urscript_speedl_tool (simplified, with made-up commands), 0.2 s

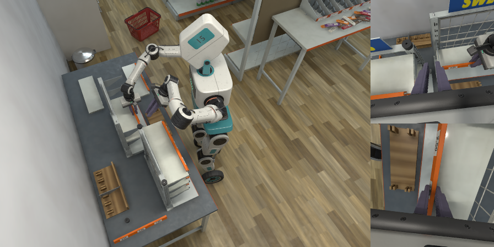R -369 1521 1073, 2 100 1, -90 2 -43, 16. L -229 1289 905, -56 78 -27, -42 0 91, 18. Base. Camera 1709, -1 84 54, 100 1 0

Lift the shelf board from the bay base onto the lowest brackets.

right: speedl(in_tool([0.000, 0.001, 0.002, 0.00, 0.00, 0.00]), a=5)
right: rq_move(195)
left: speedl(in_tool([0.000, 0.000, 0.000, 0.00, 0.00, 0.00]), a=5)
left: rq_move(219)
set_base([0.000, 0.000, 0.00])
